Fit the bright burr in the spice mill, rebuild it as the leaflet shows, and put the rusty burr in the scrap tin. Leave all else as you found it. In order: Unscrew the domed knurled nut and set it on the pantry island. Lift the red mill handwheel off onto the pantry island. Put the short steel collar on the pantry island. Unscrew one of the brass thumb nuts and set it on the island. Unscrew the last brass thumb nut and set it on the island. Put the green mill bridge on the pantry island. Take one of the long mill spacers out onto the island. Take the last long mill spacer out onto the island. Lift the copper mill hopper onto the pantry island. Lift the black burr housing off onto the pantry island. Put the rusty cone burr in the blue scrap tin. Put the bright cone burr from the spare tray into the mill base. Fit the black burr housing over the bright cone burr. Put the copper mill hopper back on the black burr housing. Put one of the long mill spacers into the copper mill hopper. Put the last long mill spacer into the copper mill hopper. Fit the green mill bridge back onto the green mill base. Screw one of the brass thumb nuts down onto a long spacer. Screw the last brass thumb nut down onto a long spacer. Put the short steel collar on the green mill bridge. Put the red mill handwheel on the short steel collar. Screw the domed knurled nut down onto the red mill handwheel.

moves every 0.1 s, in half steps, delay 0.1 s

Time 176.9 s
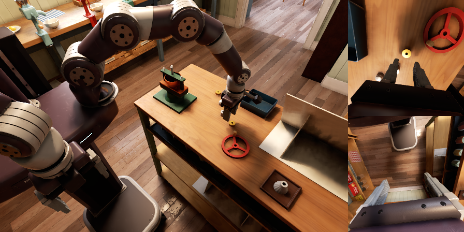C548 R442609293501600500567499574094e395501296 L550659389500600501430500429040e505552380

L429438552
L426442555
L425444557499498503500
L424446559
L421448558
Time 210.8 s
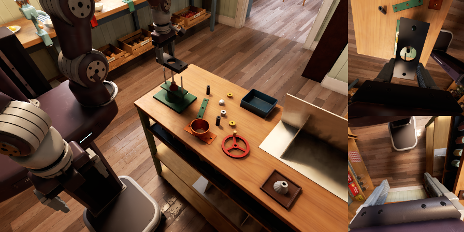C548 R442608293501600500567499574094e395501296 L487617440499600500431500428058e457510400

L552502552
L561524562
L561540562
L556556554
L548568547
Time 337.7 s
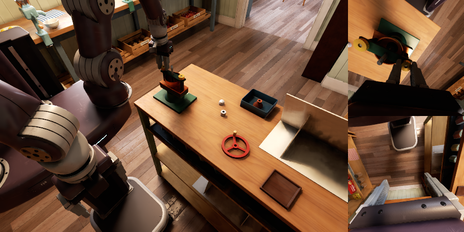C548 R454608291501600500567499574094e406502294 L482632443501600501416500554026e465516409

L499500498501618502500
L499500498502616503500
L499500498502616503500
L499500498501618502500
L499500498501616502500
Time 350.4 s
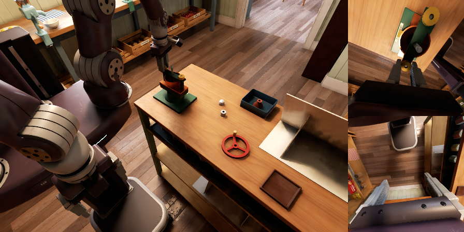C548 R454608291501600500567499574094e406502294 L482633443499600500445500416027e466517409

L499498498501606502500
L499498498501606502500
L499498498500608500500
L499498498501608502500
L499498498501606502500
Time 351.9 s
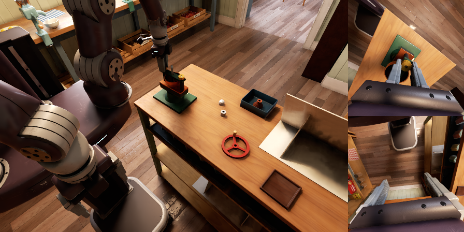C548 R454608291501600500567499574094e406502294 L482633443501600500546500589027e465517409

L499498498503608501500
L499498498500600500500
L499498498500564500500
hold
hold
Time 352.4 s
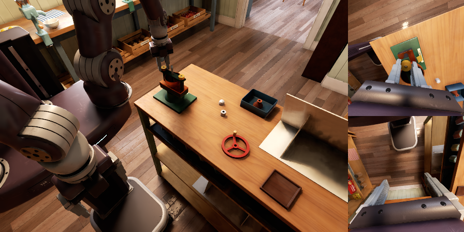C548 R454608291501600500567499574094e406502294 L482633443500600499597500523027e466517409

hold
L499498498500502500514
L499496498500502500513
hold
hold
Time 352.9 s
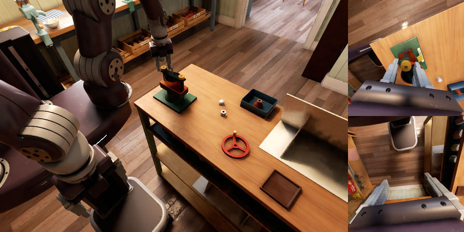C548 R454608291501600500567499574094e406502294 L482633444500600500598500521040e466517409

L499490496
L501474497
L506454494
L514432488500502500500
L529432475500504500500
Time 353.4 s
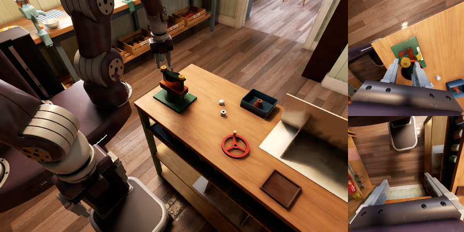C548 R454608291501600500567499574094e406502294 L483627443500600500598500521040e464513406

L550450464500506500500
L570476453500506500497
L581500445500506500500
L586520442499506498497
L586534442499506498500
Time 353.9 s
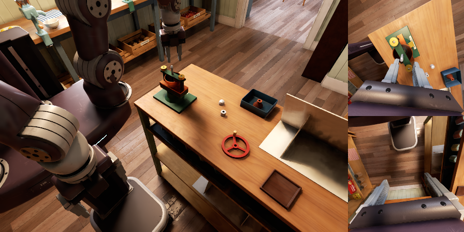C548 R454608291501600500567499574094e406502294 L498617433499600501599500516037e469508396

L585540443499506498500
L582544443498506497500
L580548444498506497500
L577552446499506498500
L575556447499506498500
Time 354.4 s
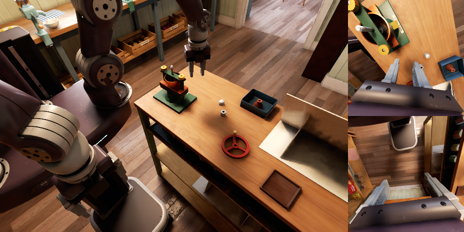C548 R454608291501600500567499574094e406502294 L521628418499600500599501510037e485516394

L575560447499506498500
L570564450501506497500
L565570454499506496500
L559576458499506496500
L547582466501506497500
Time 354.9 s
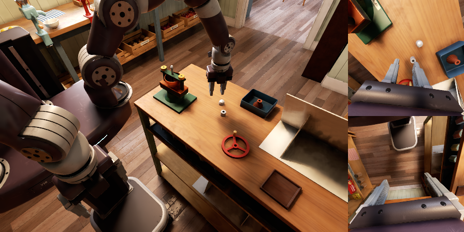C548 R454609291501600500567499574094e406502294 L541645405499600500600501505037e503532390

L530574477
L515556487499504498500
L504532495
L499512498
L497500499501500497500
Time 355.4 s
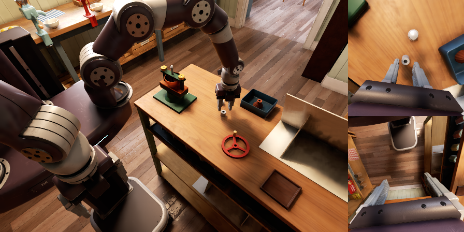C548 R455609290501600500567499574094e406502294 L548663400499600500600501501037e512547388

hold
hold
hold
hold
L496498501
hold
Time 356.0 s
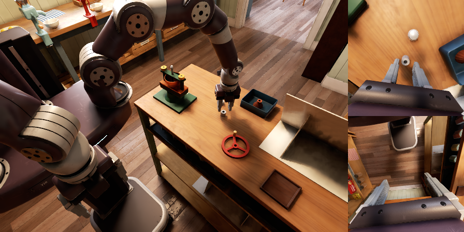C548 R454609291501600500567499574094e406502294 L548663400500600500600500501037e512547388

hold
hold
L497510499
L497522499
L499530498
L499532498
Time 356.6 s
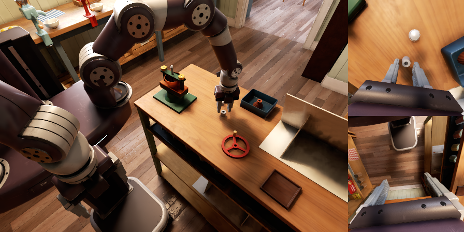C548 R454609290501600500567499574094e406502294 L548665400500600500600500501037e512549388

L497524499
L497514499
L497508499
hold
hold
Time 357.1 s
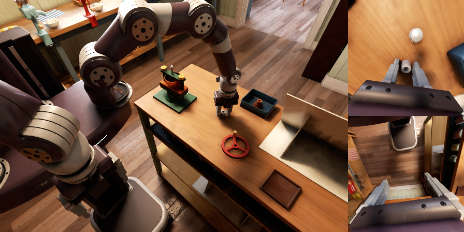C548 R454609290501600500567499574094e406502294 L548672400500600500600500501037e514555389

L497498499500500500463
hold
hold
hold
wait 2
L498484501
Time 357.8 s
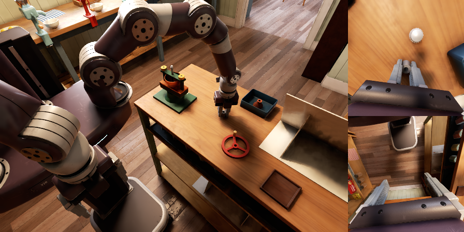C548 R454609290501600500567499574094e406502294 L548672400500600500600500501023e514555389

L496466501499498498500
L481442508499490498500
L466424518500478500500
L451418528499466503500
L441420535499456503500
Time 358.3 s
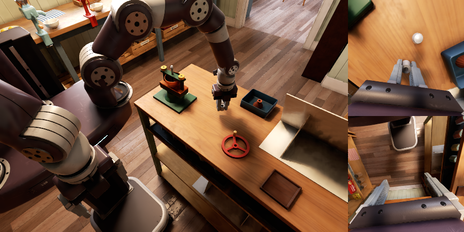C548 R455609290501600500567499574094e406502294 L545661402501600500600499509023e509544390

L435424539498450501500
L432430539498450501500
L430432540499450503500
L429432541499450503500
L427434542501450502500
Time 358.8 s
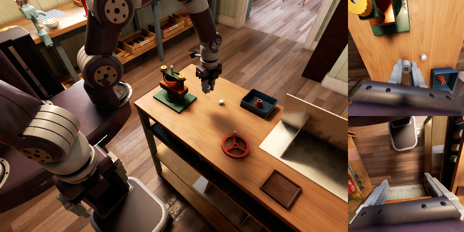C548 R454609291501600500567499574094e406502294 L528641412501600500586499551023e494525394

L427436542501450502500
L425436543499450503500
L425438543499450503500
L424444544499450503500
L424450544499450503500
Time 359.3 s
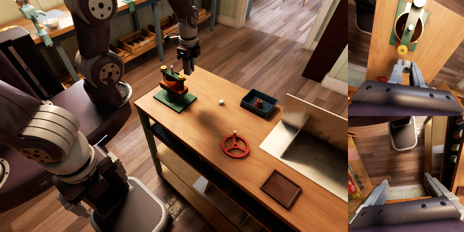C548 R454608291501600500567499574094e406502294 L509624424501600500553499585023e476512395

L430466540499450503500
L442488532499452503500
L463506520501460502500
L484516508501472502500
L494512502500486500500
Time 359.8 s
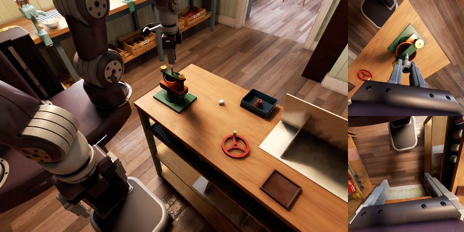C548 R454608291501600500567499574094e406502294 L493617433500600500512500599023e466508396

hold
L498498497
hold
hold
hold
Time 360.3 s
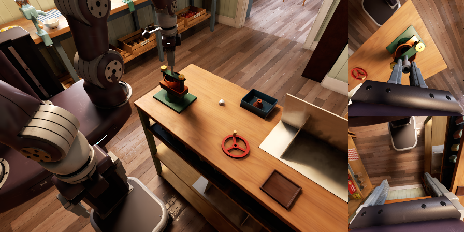C548 R454608291501600500567499574094e406502294 L492619434500600500506500600023e467508397

hold
L501498497
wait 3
L497502499501498502500
L497506499
L497510499
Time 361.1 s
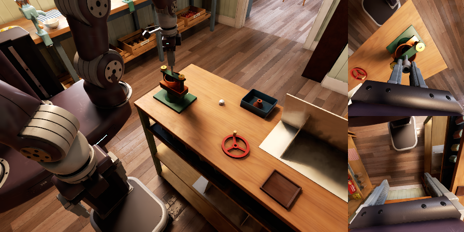C548 R454608291501600500567499574094e406502294 L492620434500600500505500600023e467509397

L499510498
L498512497
L498512497
L499506498
L499500498
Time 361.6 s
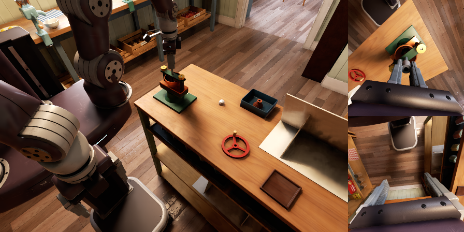C548 R454608291501600500567499574094e406502294 L492623434500600500505500600023e468510399

hold
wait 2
L499512498
L499526498
L499534498
L499536498
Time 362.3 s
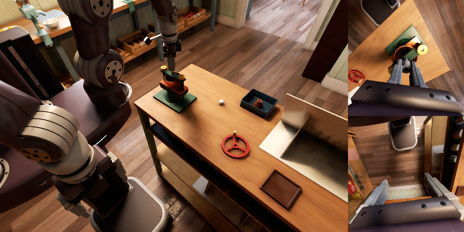C548 R454608291501600500567499574094e406502294 L492627434499600500505500600023e469512401

L499528498
L499516498
L499506498
hold
hold
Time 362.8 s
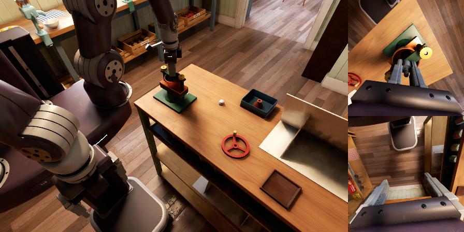C548 R454608291501600500567499574094e406502294 L492633434500600500505500600023e472516404

hold
L499500498500500500515
hold
L499498498
hold
L499488498
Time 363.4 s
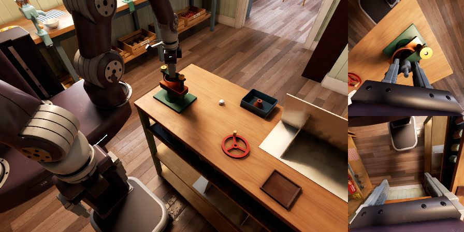C548 R454608291501600500567499574094e406502294 L492634434499600500505500600038e472516404

L499472498
L499450496
L503426491
L513426477500496500500
L530446458500492500500
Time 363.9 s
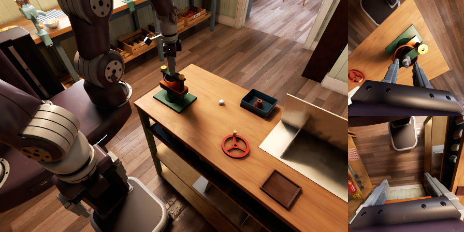C548 R454608291501600500567499574094e406502294 L493623433500600500505500600038e468510398

L547478437497484499500
L561506423497476499500
L566526415499474498540
L566538415499472498540
L563544414497472499524
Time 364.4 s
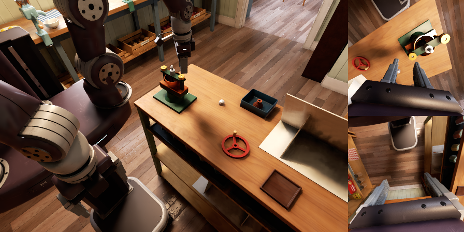C548 R454608291501600500567499574094e406502294 L506619417500600501488499599056e473507388

L562546413496472498500
L563546414498472497500
L564546416498472497500
L563546414498472497500
L563546414499470498500
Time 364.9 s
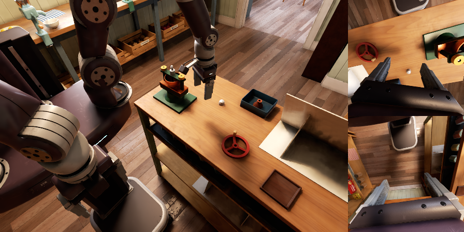C548 R454608291501600500567499574094e406502294 L524632394499600501462499592080e489515381

L562546417499470498500
L562548417498472497500
L561548415498472497500
L560548417498472497500
L561548418498472497500
